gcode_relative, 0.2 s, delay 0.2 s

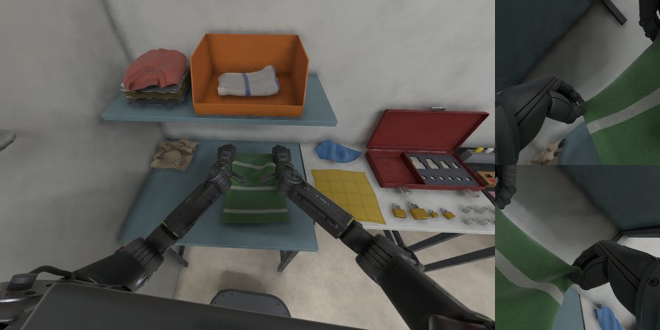R 643 -42 904, 63 10 -77, 76 12 64, 4, tips 13 34 103, 18 50 105, 4 50 105, -11 47 103, -23 47 92. L 630 133 904, 64 1 -77, -77 -1 -64, 0, tips 14 -36 102, 18 -51 105, 4 -48 105, -10 -44 102, -23 -45 92. Base. Head 7 50. Camera 130 9 1456, 63 8 -77, 12 -99 0

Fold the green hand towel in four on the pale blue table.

T1 G91 G1 X15.6 Y1.4 Z-18.1 A-0.2 B2.6 C0.0 S0.0
T2 G91 G1 X15.5 Y1.9 Z-17.7 A0.0 B2.9 C0.0 S0.0
